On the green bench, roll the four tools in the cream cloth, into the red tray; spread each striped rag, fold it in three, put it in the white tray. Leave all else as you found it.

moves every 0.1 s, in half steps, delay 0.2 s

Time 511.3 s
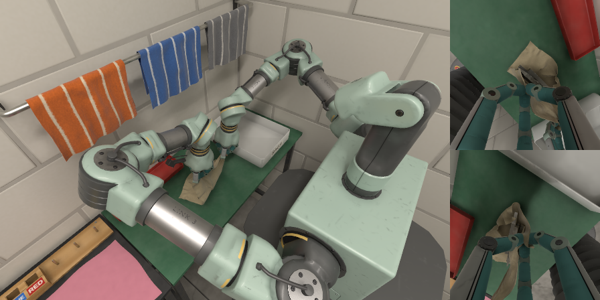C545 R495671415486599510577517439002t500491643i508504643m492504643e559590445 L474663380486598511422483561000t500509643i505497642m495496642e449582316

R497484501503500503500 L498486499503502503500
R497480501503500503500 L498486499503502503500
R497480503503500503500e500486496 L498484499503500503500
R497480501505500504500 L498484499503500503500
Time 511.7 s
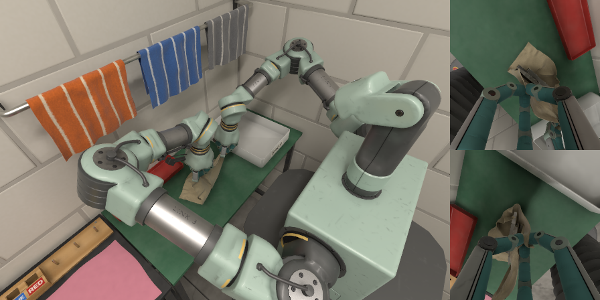C545 R495669415485598512577519439002t500491643i508504643m492504643e559588445 L473661381485598512423480561000t500509643i505497642m495496642e449581316

R497480501 L498484499505500504500
R497480501503500503500 L498484499
R497480503503500503500 L498484499503500503500
R497480503503500503500 L498484499503500503500
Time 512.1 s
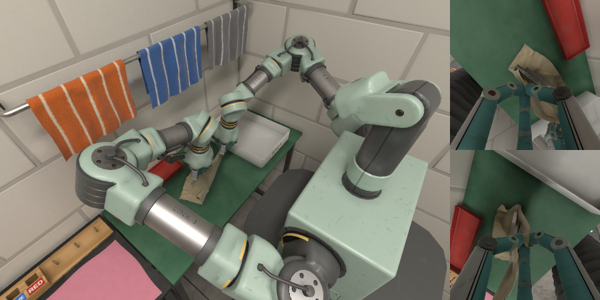C545 R494666416483598514577522440002t500491643i508504643m492504643e560586444 L473659381483597514424478561000t500509643i505497642m495496642e449579315

R497482501503500503500 L498484499503500503500
R499480502503500503500 L498484499505500504500
R497480501505500504500 L496484498
R497480501505500504500 L498484499505500504500
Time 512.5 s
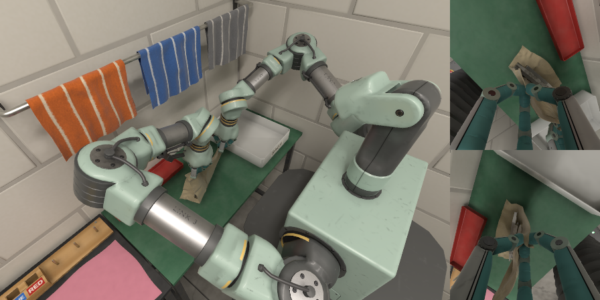C545 R493664417481597515576524440002t500491643i508504643m492504643e561584444 L472657381481597516424475560000t500509643i505497642m495497642e450578314

R497480501504500506500 L498482499502500505500
R497480501 L498482499502500505500
R497480503503500503500 L498484499503500503500
R497480503503500503500 L498484499503500503500
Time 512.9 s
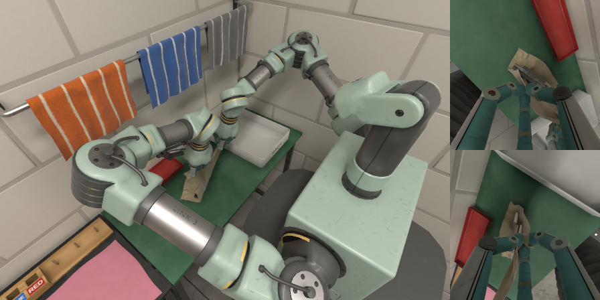C545 R493661417478596517575528440002t500491643i508504643m492504643e562583444 L471654382478596517425472560000t500509643i505497642m495497642e451576314

R497480503503500503500 L498484499503500503500
R497480501503500503500 L498484499503500503500
R497480501503500503500 L498484499505500504500
R499480502503500503500 L498484499
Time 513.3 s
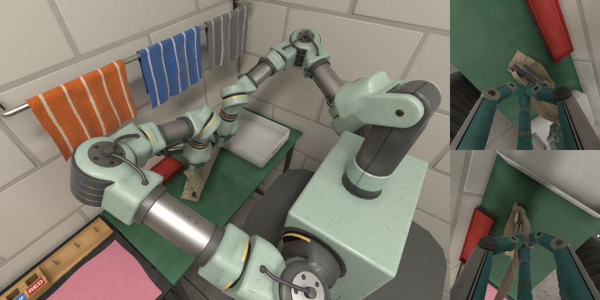C545 R492658418476595518575530441002t500491643i508504643m492504643e563581444 L471652382476595519425470559000t500509643i505497642m495497642e451574313

R499482502503500503500 L498484499503500503500
R499482502503500503500 L498486499503500503500t500476483
R497486501503500503500 L498488499
R499488502 L498490499503500503500
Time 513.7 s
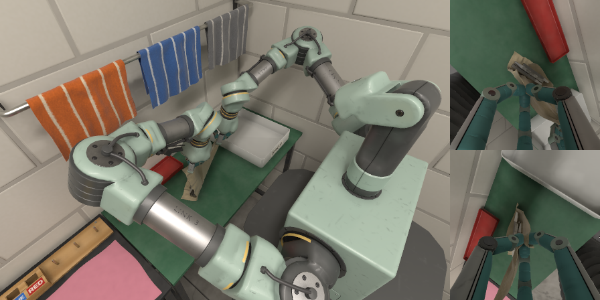C545 R491655419474595520574532442002t500491643i508504643m492504643e563580443 L470650382475594521426467559000t500509643i505497642m495497642e451573312

R500492500
hold
hold
hold
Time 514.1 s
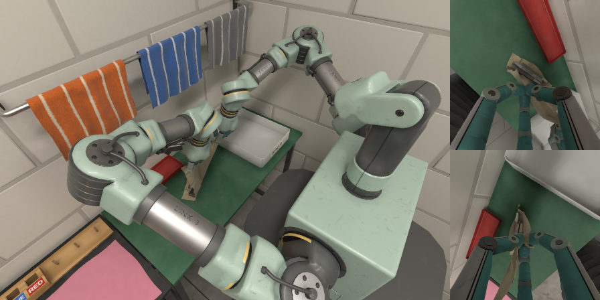C545 R491654419473594520574534442002t500491643i508504643m492504643e564579443 L470649383473594522427465558000t500509643i505497642m495497642e451572312

hold
hold
hold
hold
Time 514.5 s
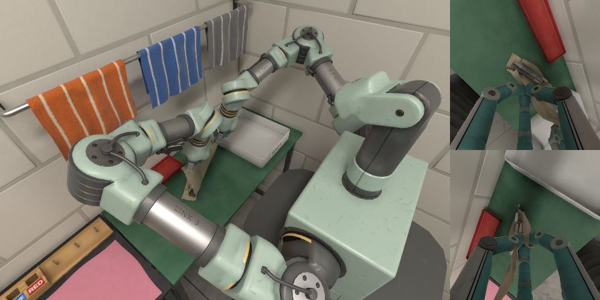C545 R491654419473594520574534442002t500491643i508504643m492504643e564579443 L470649383473594522427465558000t500509643i505497642m495497642e451572312

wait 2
R504498495 L503498497
R507500494 L507500494
R512502492 L511502494
R515504491 L514504493
R518504488 L515504491
R521506487 L517504490
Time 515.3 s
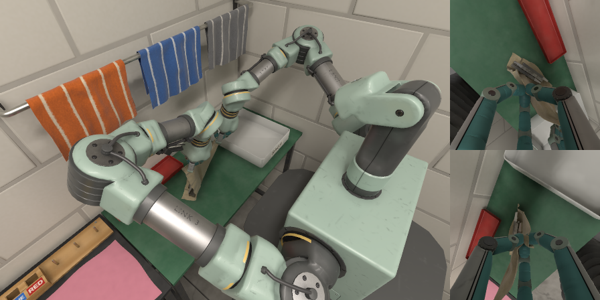C545 R492655418473594521574534442002t500491643i508504643m492504643e564579444 L471649382473594522427465558000t500509643i505497642m495497641e452572312

R521506487502500501500 L517504490
R521506487 L517504490
R521504487 L517504490
R521504487 L516504492498498499500
